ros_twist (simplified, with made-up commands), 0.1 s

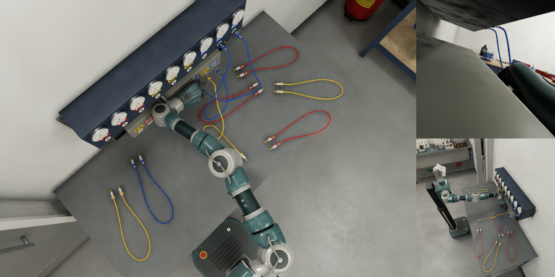R 713 -437 176, 18 -67 -72, -30 -74 61, 7, tips 8 32 124, 25 51 126, 7 57 127, -10 43 56, -22 42 51. Base. Camera 324 -124 1322, 16 -15 -97, -69 -72 0

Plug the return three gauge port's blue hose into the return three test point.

twist: {linear: {x: -0.008, y: -0.002, z: 0.005}, angular: {x: 0.00, y: 0.00, z: 0.00}}
gripper: {position: 0.000}
thumb: {thumb_x: -0.040, thumb_y: -0.131, thumb_z: 0.030}
index: {index_x: 0.024, index_y: 0.070, index_z: 0.020}
middle: {middle_x: 0.009, middle_y: 0.081, middle_z: 0.031}
ring: {ring_x: 0.000, ring_y: 0.000, ring_z: 0.000}
little: {little_x: 0.000, little_y: 0.000, little_z: 0.000}
cmd_vel: {linear: {x: 0.000, y: 0.000}, angular: {z: 0.00}}
